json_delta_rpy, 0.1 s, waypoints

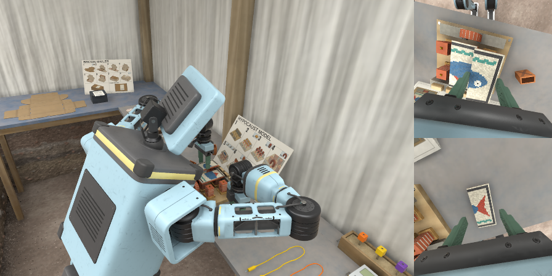R 380 -175 921, 0 0 -100, -32 -95 0, 72. L 456 122 969, -2 -10 -99, 19 98 -10, 58. Base. Camera -292 -731 1738, 58 65 -48, 76 -65 4

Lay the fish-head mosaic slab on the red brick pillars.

{"right": {"position": {"x": -0.2, "y": -0.1, "z": -19.1}, "rotation": {"roll": -0.3, "pitch": 0.1, "yaw": 0.2}}, "left": {"position": {"x": -3.8, "y": 3.0, "z": -9.7}, "grip": 0.43}, "base": {"forward": -0.1, "left": -0.3, "turn_left": 0.0}}
